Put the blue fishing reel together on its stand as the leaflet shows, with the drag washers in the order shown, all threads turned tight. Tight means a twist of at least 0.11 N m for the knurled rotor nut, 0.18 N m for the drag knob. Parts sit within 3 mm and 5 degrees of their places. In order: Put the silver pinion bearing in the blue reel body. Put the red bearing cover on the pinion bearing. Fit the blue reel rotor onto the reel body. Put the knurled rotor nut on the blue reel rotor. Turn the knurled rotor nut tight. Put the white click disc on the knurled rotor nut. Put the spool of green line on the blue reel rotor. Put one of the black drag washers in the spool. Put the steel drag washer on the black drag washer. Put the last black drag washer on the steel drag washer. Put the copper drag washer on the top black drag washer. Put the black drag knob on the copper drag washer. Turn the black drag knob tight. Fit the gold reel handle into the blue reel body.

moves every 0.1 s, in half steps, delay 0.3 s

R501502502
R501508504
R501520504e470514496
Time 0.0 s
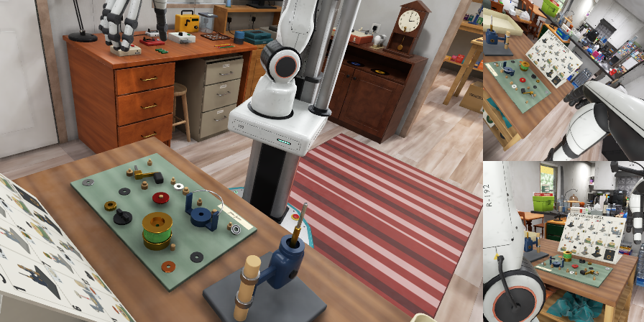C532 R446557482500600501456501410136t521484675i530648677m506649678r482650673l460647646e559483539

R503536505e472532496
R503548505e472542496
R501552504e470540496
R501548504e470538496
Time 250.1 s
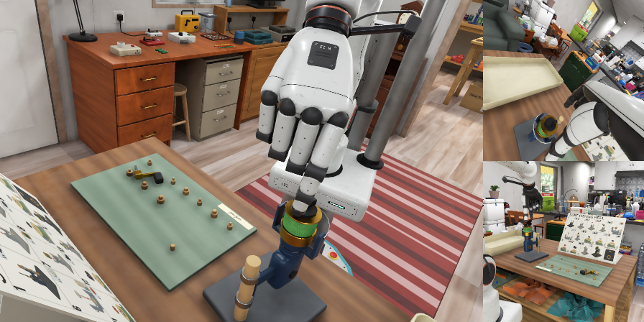C532 R533562352501600499471500404077t521498678i521631678m509562605r486557594l470555585e585497480

R483504522502538501500t500512500i500488500
R483504524501538502500t500512500i500488500
R482506526501538502500t500511500i500488500
R482506526501538502500t500511500i500488500
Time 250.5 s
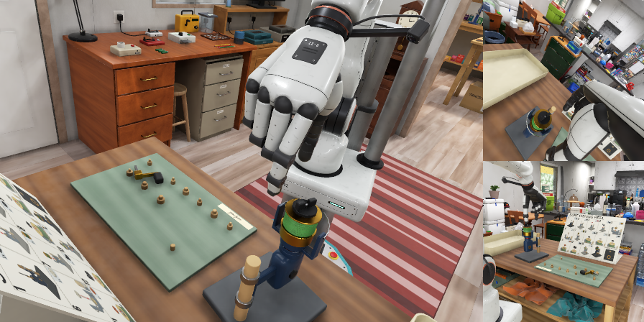C532 R528563357501600499445500416064t521504677i521617678m509562605r486557594l470555585e587497484

R483506524502538501500t500511500i500488500
R483506524504538501500t500511500i500494500
R480506526504538501500t500511500i500495500
R480508526502538501500t500511500
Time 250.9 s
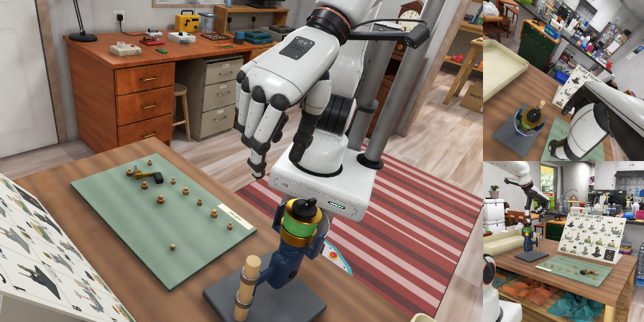C532 R523564362501600499423500436041t521519677i521601678m509562605r486557594l470555585e588498486

R483508524502538501500t500507500i500499500
R483508524504538501500t501506499i501492498m500500499r500500499l500501499
R483508524504538501500t500501500i500499500m500500501r500499500l500501500
R483508524504538501500t500501500i500499500r500500501
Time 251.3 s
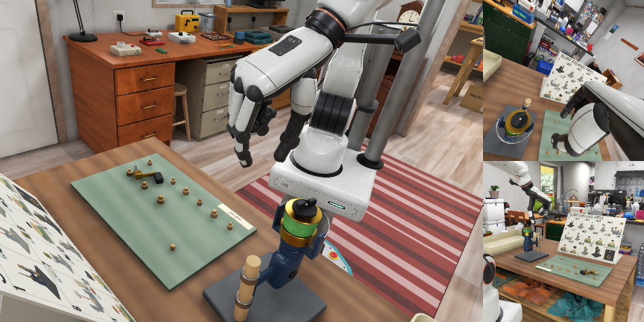C532 R518565367501600498408500460023t521533677i522593678m509562605r486557594l470555585e587497485

R483508524504540501500t500508498i500494498m500500498r500500498l501500499
R483508522502538501500t499502500i499502500m500501500r500501500l501500500
R483510522502538501500t500502500i499500500
R483510524502538501500t500504499i500497499m500500498r500501497l500500498
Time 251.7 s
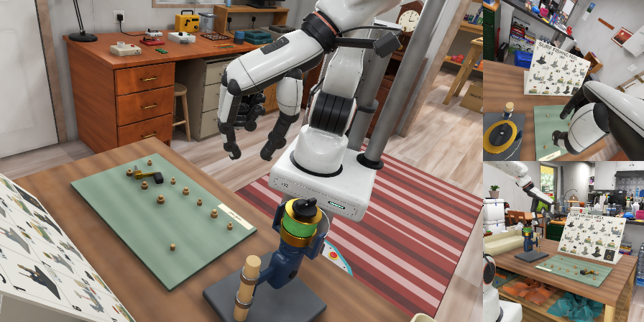C532 R514566372500600499401500488018t522537677i522591678m509561605r486557594l469556584e585497481

R483512524504538501500t500500501i500502500m499500501r500500501l500500501
R483510522504538499500
R484512520502540499500
R483512522502540501500t500499500
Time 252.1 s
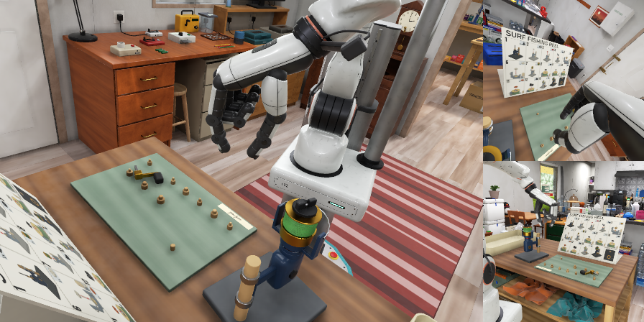C532 R509568377500600499401500517012t521542676i522589677m509562604r486558593l470556584e583497476

R485512523502538501500
R483512522502538499500
R481514524502538499500
R480516528502538499500i500501501
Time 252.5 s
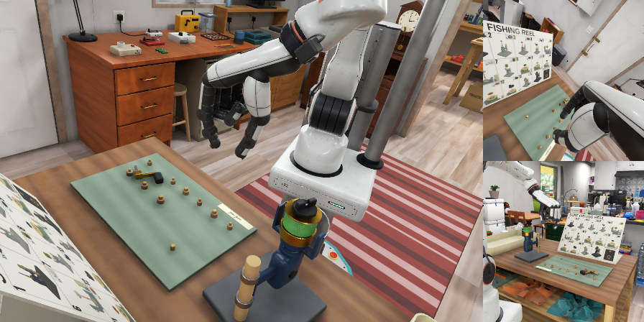C532 R505570382500600499411500545015t521540677i522591677m508562606r486557594l470556585e581498469

R480516528502538501500
R478516527502538501500m499500500
R479518525502538501500
R480518526501538498500
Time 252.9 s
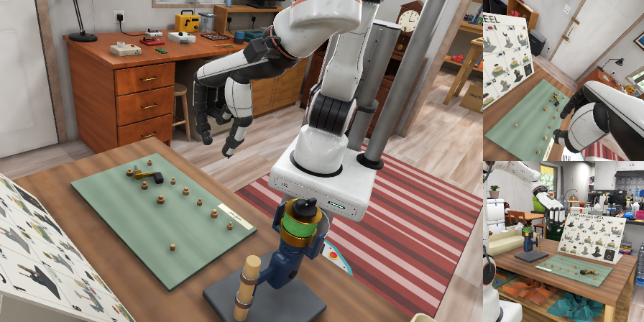C532 R500572387500600499427501569016t521540677i522592678m508562606r486557594l470556585e577499463

R480518526500538500500i501500500
R480518526502536501500m499500500
R480520526502538501500
R480520526500538500500
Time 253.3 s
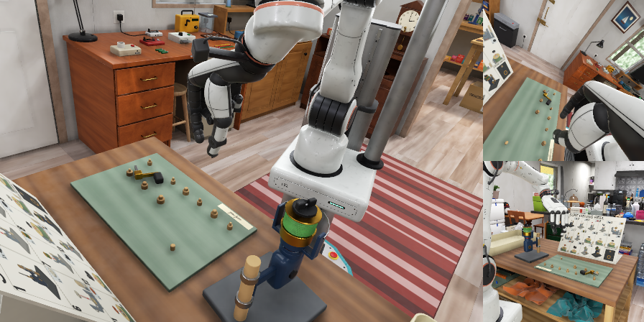C532 R495576392500600499450501587016t521540677i522592678m508562606r486557594l470556585e572500457

R482520526501538498500i500501500
R483520524501538498500i501501500
R481522524502538501500m499499500
R480522526502538501500i501500500
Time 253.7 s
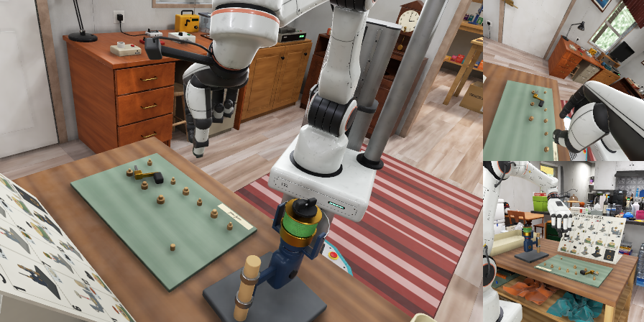C532 R490580398500600499477501597016t521540677i524592678m507562606r486557594l470556585e566503453

R482524526500536500500i499500500
R482524526500536500500i499500500
R482524526500538500500
R480526526500538500500m499500499
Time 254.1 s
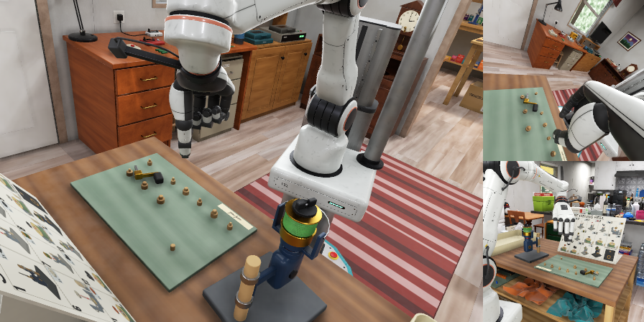C532 R485584403500600500506500600016t521540677i525592678m506562606r486557594l470556585e559506449

R480524528500538500500i501500500
R482524526500538500500
R482524526500536500500m499500500
R480526528498536499500m499500500
